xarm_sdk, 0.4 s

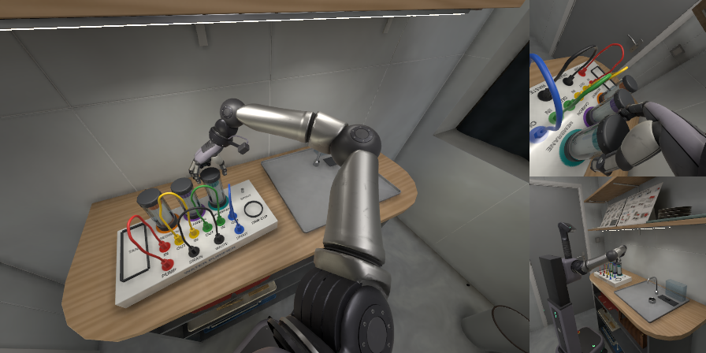R 504 -198 1033, -1 0 -100, 37 93 -1, 65, tips 13 1 105, 20 78 105, 6 79 105, -9 34 55. Base. Head -43 45. Camera 111 -58 1411, 52 -48 -70, -68 -74 0
arm.set_servo_cartesian([504.4, -197.8, 1032.9, -179.6, -0.4, 158.1])
arm.set_gripper_position(688)
arm.move_thumb(12.6, 0.5, 104.7)
arm.move_index(20.4, 78.2, 105.4)
arm.move_middle(5.8, 78.5, 105.4)
arm.move_ring(-8.8, 34.1, 55.2)
base.move(0.0, 0.0, 0.0)
head.move(-42.5, 44.7)

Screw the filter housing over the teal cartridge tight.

arm.set_servo_cartesian([504.7, -196.0, 1033.3, -180.3, 0.1, 201.3])
arm.set_gripper_position(567)
arm.move_thumb(12.7, 6.4, 104.7)
arm.move_index(19.7, 72.0, 105.4)
arm.move_middle(5.0, 71.5, 105.4)
arm.move_ring(-8.8, 34.2, 54.7)
base.move(-0.1, -0.1, 0.0)
